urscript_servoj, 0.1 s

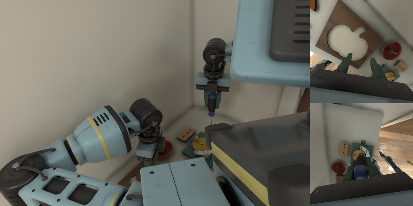R joints 131 3 -103 68 -72 85 89, 558 14 193, 1 0 -100, -46 -89 0, 29. L joints 104 64 -79 131 -99 91 -49, 403 268 117, 9 0 -100, 90 -42 9, 54. Torso joints 407. Base. Camera -118 282 695, 83 -7 -56, -15 -98 -9
servoj([2.2950, 0.0601, -1.7908, 1.1844, -1.2608, 1.4858, 1.5555]) # right
rq_move(187) # right
servoj([1.8228, 1.1141, -1.3769, 2.2849, -1.7258, 1.5952, -0.8488]) # left
rq_move(129) # left
set_torso([0.407])
set_base([0.000, 0.000, 0.0000])

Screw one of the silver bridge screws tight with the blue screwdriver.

servoj([2.3175, 0.0543, -1.8342, 1.1875, -1.2266, 1.4513, 2.0203]) # right
rq_move(254) # right
servoj([1.8259, 1.1139, -1.3774, 2.2841, -1.7236, 1.5956, -0.8495]) # left
set_base([0.000, 0.000, 0.0001])
